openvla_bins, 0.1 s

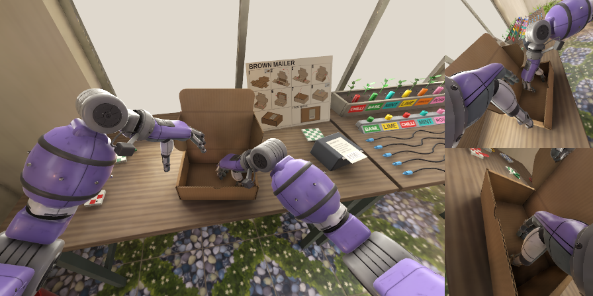R 25 114 613, 0 70 71, -76 -46 45, 51, tips 15 14 124, 21 80 126, 4 79 125, -13 80 122. L -101 26 479, 9 68 73, -81 47 -34, 96, tips 15 8 124, 21 -101 125, 4 -104 125, -13 -103 122. Base. Head -1 45. Camera 531, 0 -71 -70

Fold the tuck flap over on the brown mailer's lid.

128 128 128 128 128 128 94 128 128 128 128 128 128 127 129 128 128 128 128 129 124 125 128 129 125 255 128 128 128 128 128 128 128 128 128 128 127 128 128 128 128 128 128
